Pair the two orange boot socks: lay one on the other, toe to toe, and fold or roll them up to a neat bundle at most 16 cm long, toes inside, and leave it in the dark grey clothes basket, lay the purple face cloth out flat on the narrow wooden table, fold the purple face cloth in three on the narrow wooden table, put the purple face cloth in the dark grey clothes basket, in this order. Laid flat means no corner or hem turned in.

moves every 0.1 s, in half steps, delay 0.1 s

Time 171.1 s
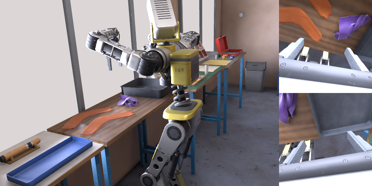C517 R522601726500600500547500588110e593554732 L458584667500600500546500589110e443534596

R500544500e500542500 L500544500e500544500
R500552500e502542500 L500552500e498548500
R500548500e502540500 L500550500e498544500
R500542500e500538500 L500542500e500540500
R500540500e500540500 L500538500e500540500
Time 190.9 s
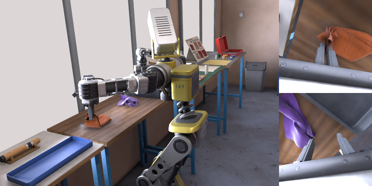C517 R500622712499600500595501531060e564582741 L427637603497599489526511596007e438577538

L522476567480504505500
L522490569480504503500
L522500569482502506500
L522508565482502506500
L520514559482504506500
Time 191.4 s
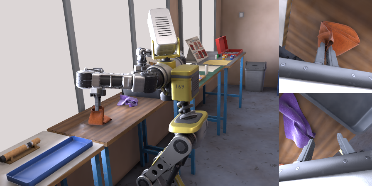C517 R500622712499600500595501531060e564582741 L433635621492595471527530591007e432572565

L517526552480504505500
L515538544478504507500e511500598
L513540534480504507500e516494584
L509532526486502506500e514502562
L506520514
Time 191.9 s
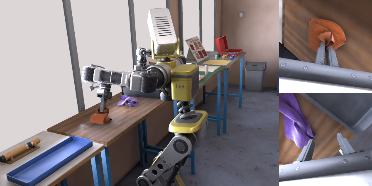C517 R500622712499600500595501531060e564582741 L436643632485588454527548583007e435573589

L502508508498500500523
L504496514
L507492520
L506494514
hold
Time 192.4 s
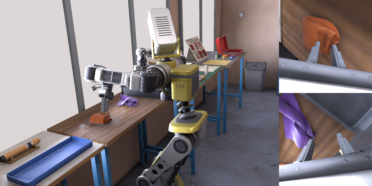C517 R500622712499600500595501531060e564582741 L438643635485587453527549583030e436574593

hold
hold
hold
hold
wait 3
R481502475500506500505 L496472496502500500500e504464494
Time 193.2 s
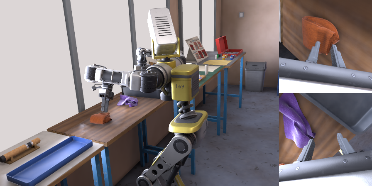C517 R500622712499600500595501531060e564582741 L438643635485587453527549583030e436574593

R461504451500510500509e436494502 L492448490506498500500e504444482
R452504437500512500500e418492500 L488446482508496500500e499456464
R450504433498514500505e412492492 L485460474508494500500
R446504429498516500500 L479466463510492500500
R442504424500516500505 L471470455512490500500
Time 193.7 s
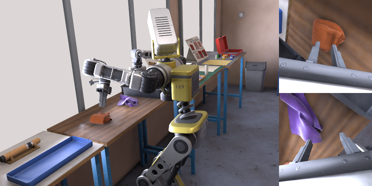C517 R489623697500600499598501521074e543581740 L435632631486590458524544587030e435564582

R440504420500516500500 L465474447514490500500
R440506420500518500504 L464476441514490498500
R440506422500518500500 L462478437514490498500
R440506422500516502505 L462482437514490498500
R442506422498516502500 L462484439514490498500
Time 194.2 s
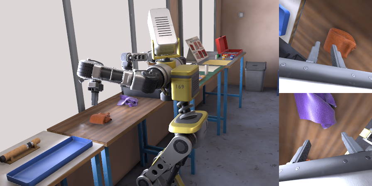C517 R472624676500600500600500505088e516580729 L425625615490595470516531594030e435562558

R442508424498516500504 L464486441514488498500
R442512424500516500500 L464488441514488498500
R440516422500516502505 L464490441514490498500e522506431
R440520420500516502500 L464492441512490498500
R438524418500516502504 L462492439512488498500
